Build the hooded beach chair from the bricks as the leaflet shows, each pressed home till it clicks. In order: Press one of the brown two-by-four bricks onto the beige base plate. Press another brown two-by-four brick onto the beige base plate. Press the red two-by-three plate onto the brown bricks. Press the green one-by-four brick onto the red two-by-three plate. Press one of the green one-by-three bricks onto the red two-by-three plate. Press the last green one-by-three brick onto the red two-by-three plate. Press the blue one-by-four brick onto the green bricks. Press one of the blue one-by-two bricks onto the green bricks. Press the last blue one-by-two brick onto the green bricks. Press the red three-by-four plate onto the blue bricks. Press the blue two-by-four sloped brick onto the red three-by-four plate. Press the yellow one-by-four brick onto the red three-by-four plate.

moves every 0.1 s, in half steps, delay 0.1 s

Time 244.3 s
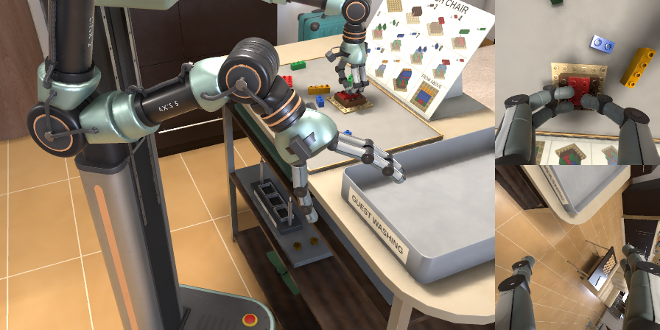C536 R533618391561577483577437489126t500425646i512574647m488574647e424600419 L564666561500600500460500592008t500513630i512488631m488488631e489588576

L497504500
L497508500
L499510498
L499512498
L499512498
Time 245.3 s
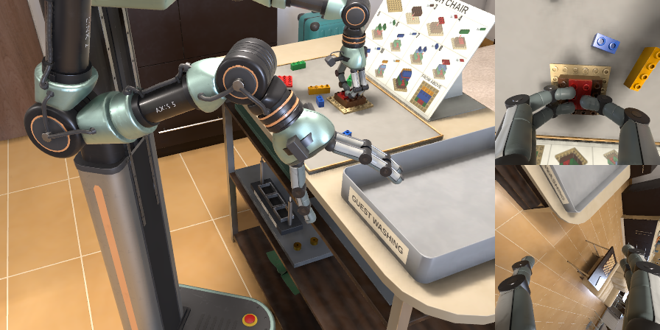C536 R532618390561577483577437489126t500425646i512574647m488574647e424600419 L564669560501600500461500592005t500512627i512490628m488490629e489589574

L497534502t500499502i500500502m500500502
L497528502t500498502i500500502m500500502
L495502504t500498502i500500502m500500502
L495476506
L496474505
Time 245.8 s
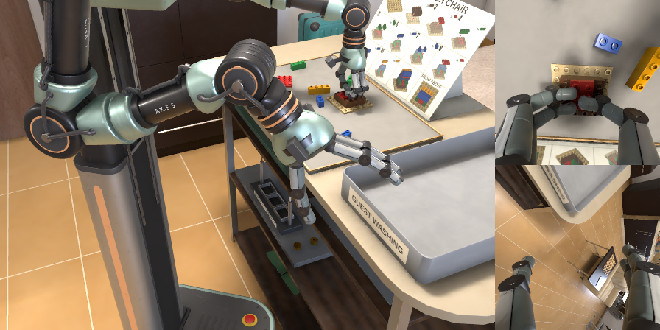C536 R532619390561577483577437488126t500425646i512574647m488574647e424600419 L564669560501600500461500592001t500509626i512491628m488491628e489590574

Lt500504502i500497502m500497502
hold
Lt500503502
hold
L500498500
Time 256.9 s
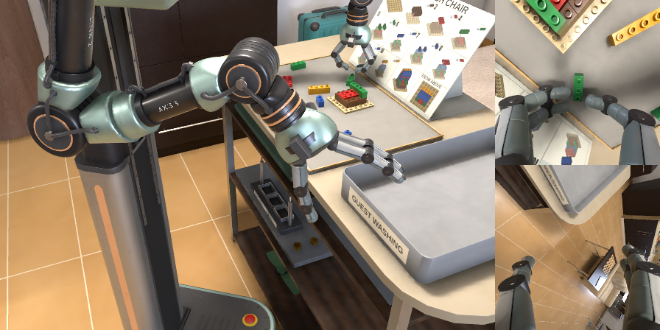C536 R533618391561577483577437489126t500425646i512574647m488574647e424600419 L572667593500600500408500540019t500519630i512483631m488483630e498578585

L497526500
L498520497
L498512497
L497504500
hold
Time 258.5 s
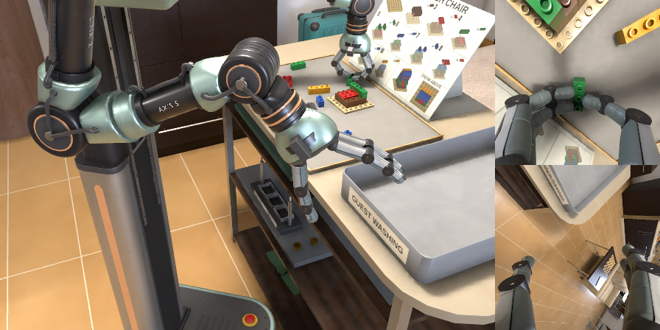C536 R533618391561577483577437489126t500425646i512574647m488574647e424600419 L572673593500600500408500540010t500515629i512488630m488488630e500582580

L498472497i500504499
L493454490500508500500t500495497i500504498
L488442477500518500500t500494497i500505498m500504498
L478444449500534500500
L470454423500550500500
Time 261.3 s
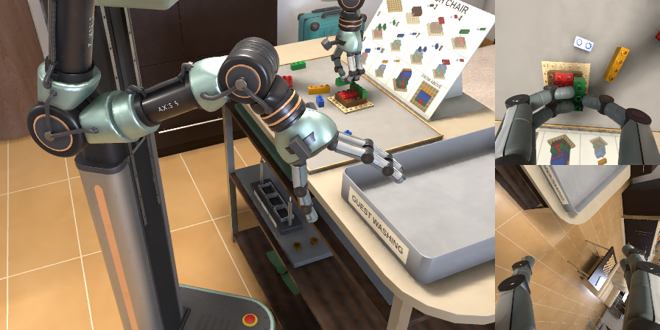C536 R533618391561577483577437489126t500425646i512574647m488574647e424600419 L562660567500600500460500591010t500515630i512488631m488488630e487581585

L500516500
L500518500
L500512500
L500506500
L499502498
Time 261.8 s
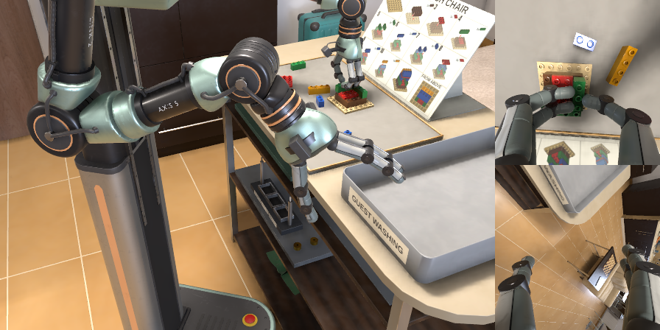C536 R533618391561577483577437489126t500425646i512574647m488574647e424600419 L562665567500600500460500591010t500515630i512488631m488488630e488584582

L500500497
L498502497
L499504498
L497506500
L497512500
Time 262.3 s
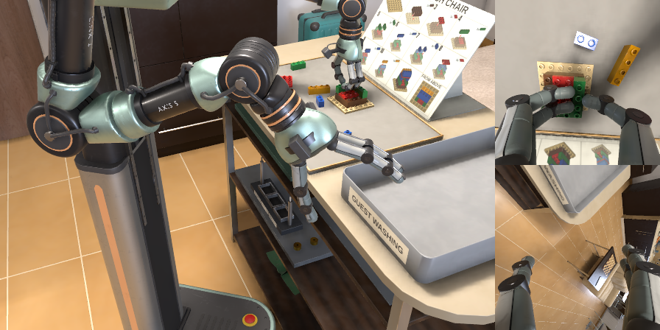C536 R533618391561577483577437489126t500425646i512574647m488574647e424600419 L562666567500600500460500592010t500515629i512488631m488488630e488584581

L497516500
L499516498
L499518498
L497522500
L497522500
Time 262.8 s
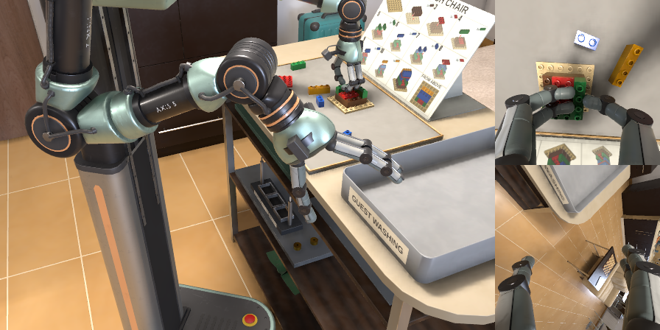C536 R532618390561577483577437489126t500425646i512574647m488574647e424600419 L563667567500600500460500592010t500516628i512489629m488489629e488585580

L497520500
L497510500
L496502501
L497500500
hold
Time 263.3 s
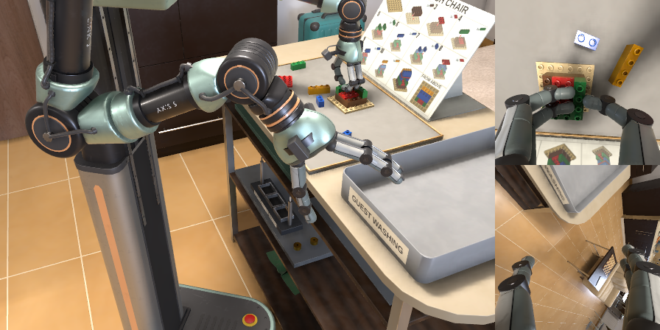C536 R532619391561577483577437489126t500425646i512574647m488574647e424600419 L562667567500600500460500592010t500516629i512489630m488489630e488585580

L496502498
hold
L499498498
hold
hold
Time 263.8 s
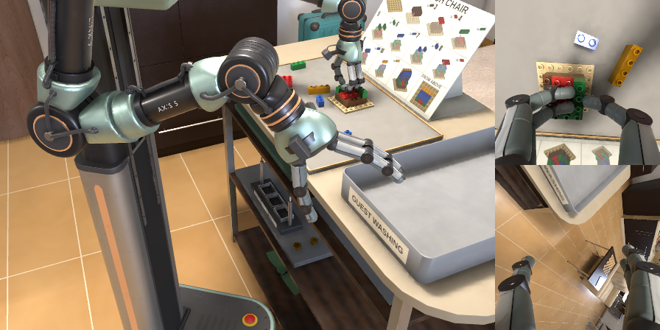C536 R533618391561577483577437489126t500425646i512574647m488574647e424600419 L562667567500600500460500592010t500515629i512489630m488488630e488585580

hold
hold
L499498498
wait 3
L497500500t500497499i500503499m500503499
L497502500t500501500i500499500m500499500
Lt500502500i500498500m500498500
Lt500503500i500497500m500497500
Lt500504500i500496500m500496500
hold
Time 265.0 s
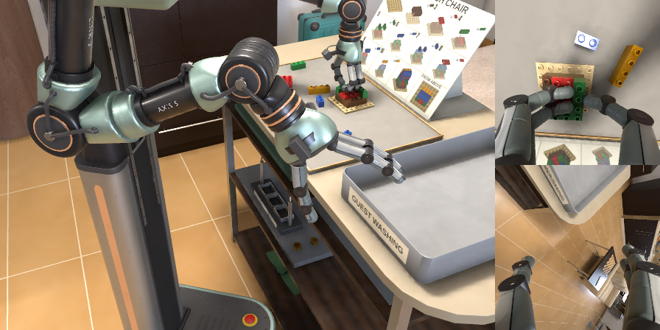C536 R533618391561577483577437489126t500425646i512574647m488574647e424600419 L562667567500600500460500591014t500517629i512487630m488487630e488585580

L497498500t500501500i500497500m500497500
hold
L497496500i500498500
L497492500
L497486500
L497480500m500499500
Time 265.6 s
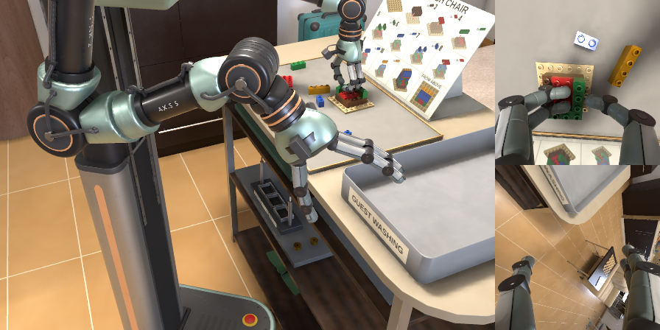C536 R533618391561577483577437489126t500425646i512574647m488574647e424600419 L562666567500600500460500591019t500519629i512483630m488483630e488585581

L497474500500502497500
L499468498503506493500
L508468494507516483500
L521474488512528472500
L530476483519536464500
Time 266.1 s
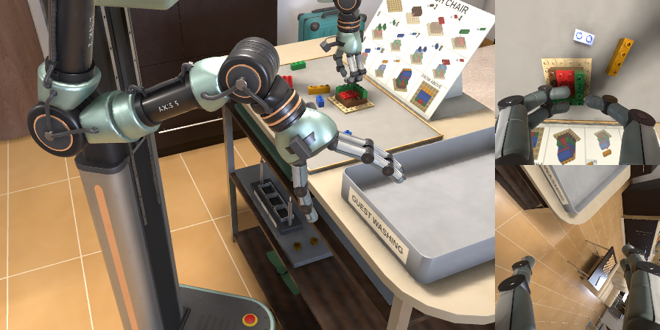C536 R533618391561577483577437489126t500425646i512574647m488574647e424600419 L564659566510599503468500595020t500519629i512483630m488482630e486580586

L536476482522542459500
L536478482528542457500
L532480482533542457500
L524484485532536462500
L519488489529530469500
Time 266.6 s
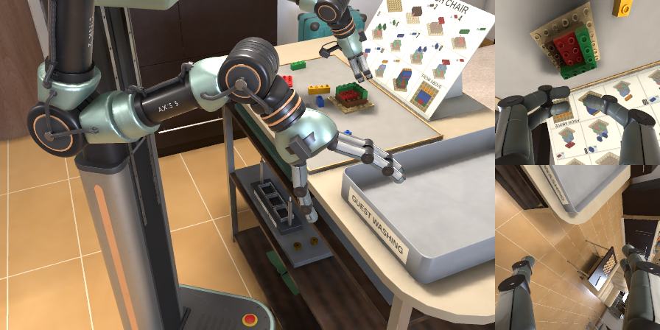C536 R533618391561577483577437489126t500425646i512574647m488574647e424600419 L575654562549586516503480598020t500519629i512483630m488482630e476583583

L514490492524520478500
L509494496512510489500
L506496498
L503498500502500499500
hold
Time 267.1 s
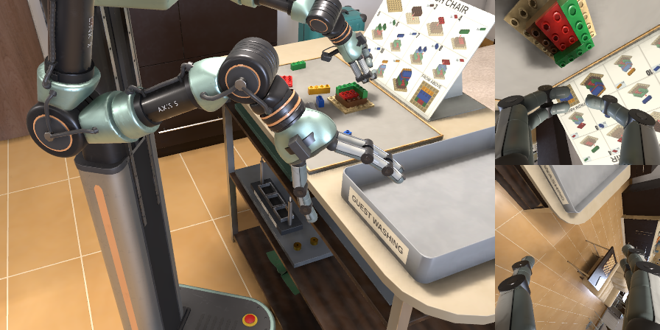C536 R533618391561577483577437489126t500425646i512574647m488574647e424600419 L578652561562576520512466593020t500519629i512483630m488482630e471587578

L497498500
hold
B495500500
B482501500
B466502500
B455503499
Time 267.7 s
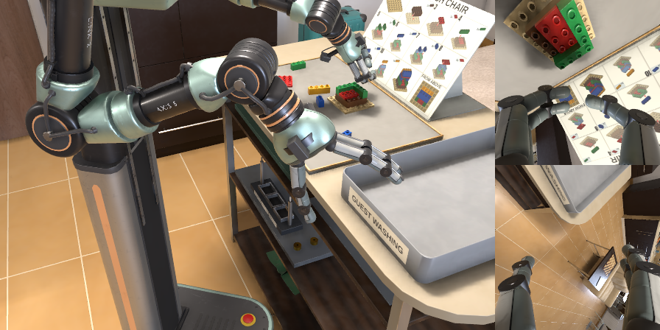C536 R531619391561578483577437489126t500425646i512574647m488574647e421600420 L577652561562576520512466593020t500519629i512483630m488482630e468587578

B450504499
B452504499
B463503500
B479501500
hold
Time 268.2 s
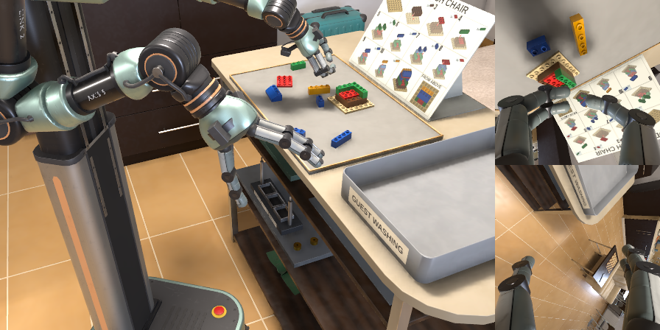C536 R504617400562577482576436489126t500425646i512574647m488574647e398600428 L550651570563575520511466593020t500519629i512483630m488482630e445587586

hold
hold
hold
hold
hold
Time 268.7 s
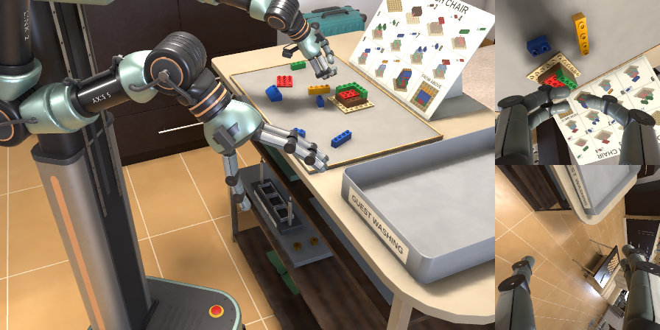C536 R507619399561578483577437488126t500425646i512574647m488574647e397600428 L553652569562576520512466593020t500519629i512483630m488482630e444587587

hold
hold
hold
hold
L495500511495496506500
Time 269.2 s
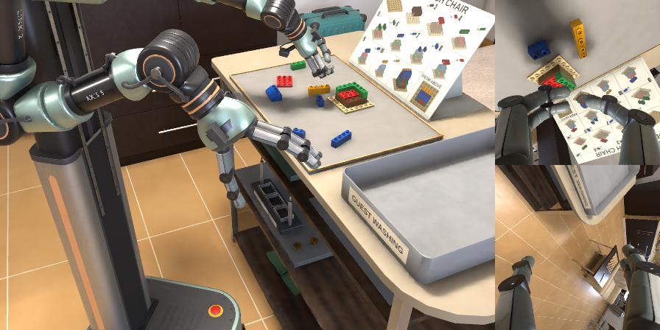C536 R505618400561577483577437488126t500425646i512574647m488574647e397600428 L551652570562576520512466593020t500519629i512483630m488482630e443587587

L488502528488490511500
L481506548483486514500
L478512565481482518500
L477514578479478522500
L475516582479478525500
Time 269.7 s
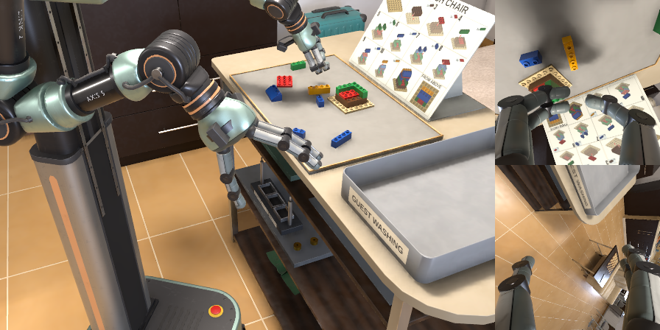C536 R505618400561577483577437488126t500425646i512574647m488574647e397600428 L548654580551584517505478597020t500519629i512483630m488482630e449577598

L473514586478476528500
L473512583479472530500
L473512583481472528500
L474514580484474526500
L476512574487474527500
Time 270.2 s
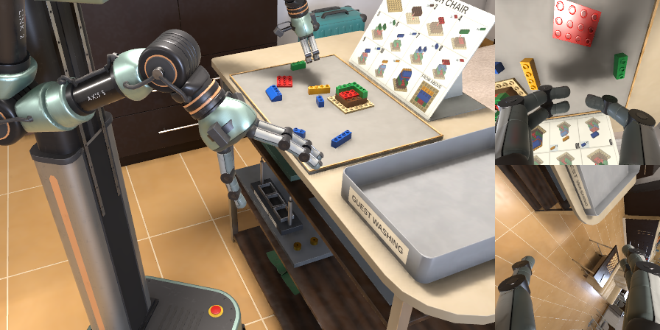C536 R505618400561577483577437489126t500425646i512574647m488574647e397600428 L540659603525597508484496599020t500519629i512483630m488482630e459561609

L479512564489476525500
L483512552491478521500
L485514538494484519500
L490514520497490512500
L493512507
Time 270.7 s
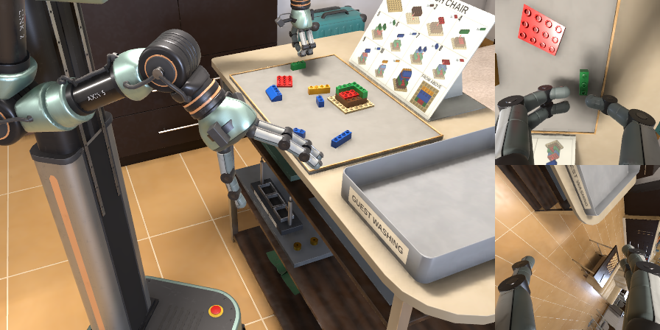C536 R505618400561577483577437488126t500425646i512574647m488574647e397600428 L535663620502600501464500593020t500519629i512483630m488482630e466566605

L496506501
hold
hold
hold
hold
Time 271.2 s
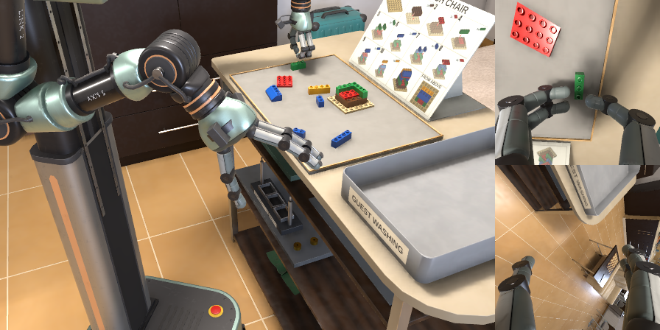C536 R505618400561577483577437489126t500425646i512574647m488574647e397600428 L535665621500600500462500593020t500519629i512483630m488482630e467569603

L500510500500498500500
L497522500
L496526498
L499522498
L499518498
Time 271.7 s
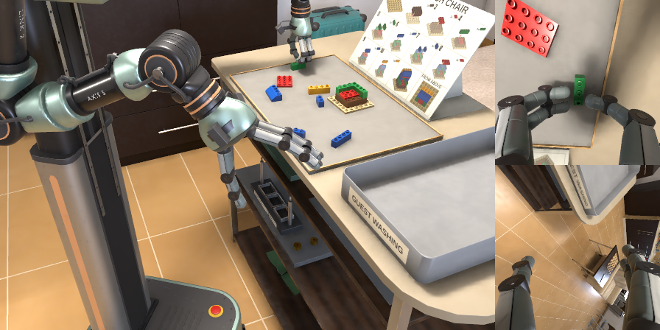C536 R505618400561577483577437488126t500425646i512574647m488574647e397600428 L534670621500600500462500592020t500519629i512483630m488482630e468572600

L499514498
L497506500
hold
hold
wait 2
L497496500
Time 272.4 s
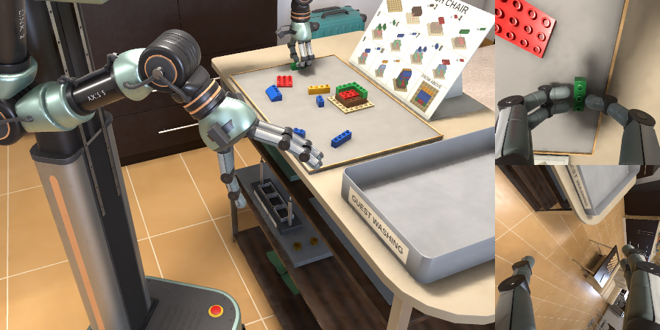C536 R505618400561577483577437488126t500425646i512574647m488574647e397600428 L535673621500600500462500592020t500519629i512483630m488482630e470575598

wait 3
Lt500495500i500505500m500505500
hold
Lt500495500
Lt500496500i500505500m500505500
Lt500502500i500505500m500505500
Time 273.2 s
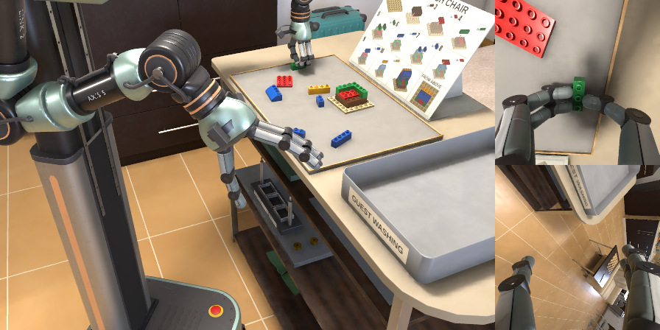C536 R505618400561577483577437488126t500425646i512574647m488574647e397600428 L535673621500600500462500592011t500515629i512487630m488486630e469575598

Lt500501500i500501500m500501500
Lt500498498i500501499m500501499
Lt500494496i500501498m500501498
Lt500493496i500503498m500503498
Lt500494497
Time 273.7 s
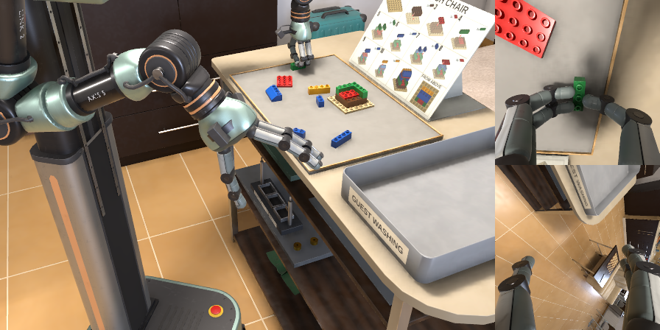C536 R505618400561577483577437489126t500425646i512574647m488574647e397600428 L534673621500600500462500592010t500515629i512488631m488488630e469575598

L497490500t500494497i500505497m500506497
L497480500
L502466489
L509456474
L521458448
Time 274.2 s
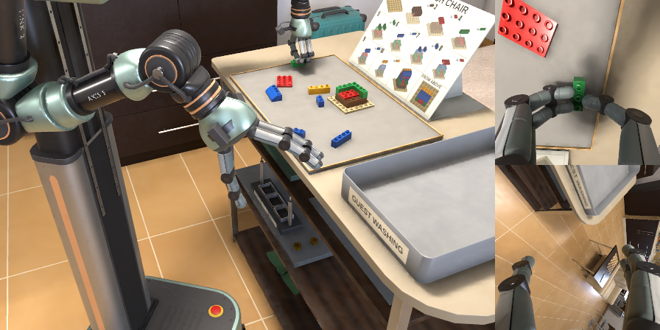C536 R505618400561577483577437488126t500425646i512574647m488574647e397600428 L535669620500600500462500592010t500515629i512488630m488488630e468572600

L538470419
L548478399
L554478387500498500500
L554478387
L554480390
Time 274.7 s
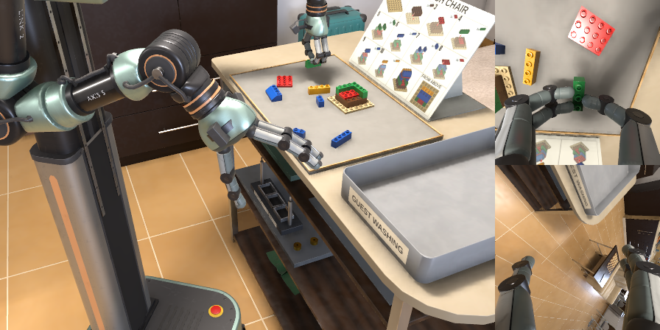C536 R505618400561577483577437488126t500425646i512574647m488574647e397600428 L546661598500600500461500592010t500515629i512488630m488488630e470577596

L551484392
L549488393500498500500
L545490401
L542490411
L531494431
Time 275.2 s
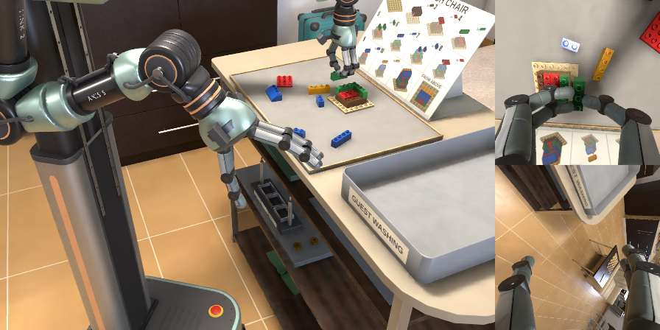C536 R505618400561577483577437488126t500425646i512574647m488574647e397600428 L560658569500600500460500592010t500515629i512488630m488488630e482589575

L525498443
L516504461
L508510477
L501510492
hold
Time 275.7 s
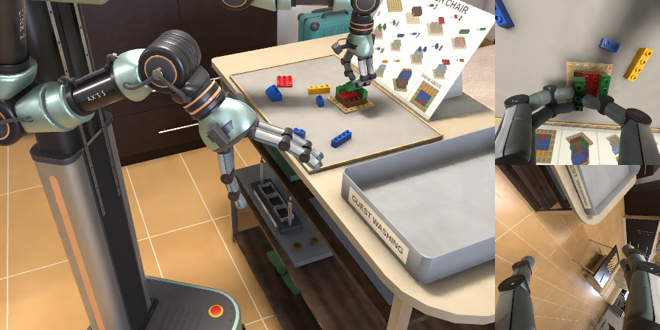C536 R505618400561577483577437488126t500425646i512574647m488574647e397600428 L567659555500600500460500592010t500515629i512488630m488488630e488591562

L497498500
hold
hold
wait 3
L499502498
L500508497
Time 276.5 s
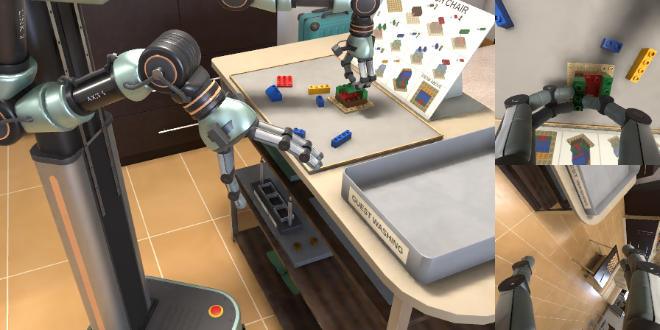C536 R505618400561577483577437488126t500425646i512574647m488574647e397600428 L567659555500600500460500592010t500515629i512488630m488488630e488591562

L500512497
L499512498
L500516500
L501516502
L500512500
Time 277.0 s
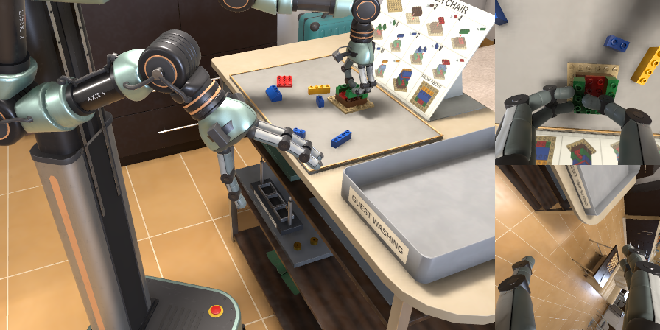C536 R505618400561577483577437488126t500425646i512574647m488574647e397600428 L568664555500600500460500592010t500515629i512488630m488488630e489591560

L498506501
hold
L497500502
L497500502
L498502501
L497508500
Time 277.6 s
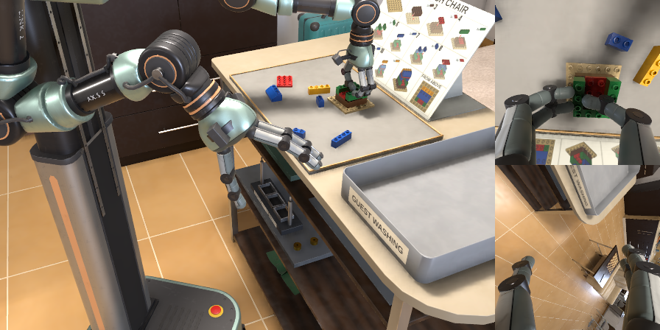C536 R505618400561577483577437488126t500425646i512574647m488574647e397600428 L568666555500600500460500592010t500515629i512488630m488488630e490591560

L497514500
L497520500
L497522500
L497522500
L497526500i500505500m500504500
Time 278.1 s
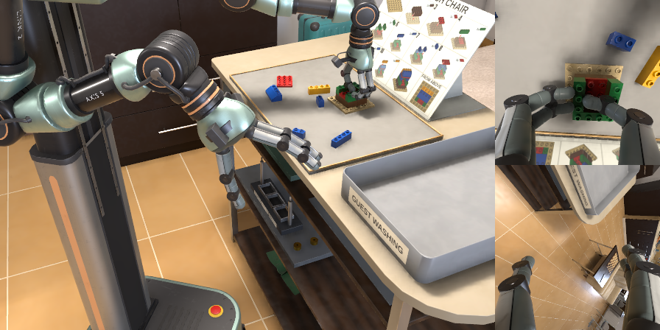C536 R504618400561577483577437488126t500425646i512574647m488574647e397600428 L568667555501600501460500592010t500516628i512488629m488488629e490591559

L497526500i500505500m500505500
L497524500
L497512500
L497500500
L497498500t500494499i500504500m500503500
